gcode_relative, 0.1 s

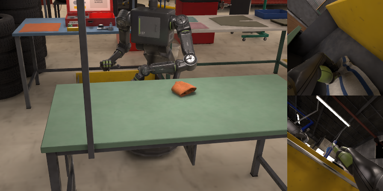R 335 -205 751, 82 48 -30, 26 16 95, 0, tips 65 95 80, 23 80 105, 5 84 111, -13 78 106, -36 112 97. L 433 -10 629, 0 0 -100, -51 86 0, 0, tips 17 -37 125, 22 -52 126, 3 -51 125, -12 -47 121, -28 -49 109. Base. Camera 2133 746 1529, -84 -32 -43, -36 93 1

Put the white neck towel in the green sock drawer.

T2 G91 G1 X1.3 Y-2.4 Z-1.1
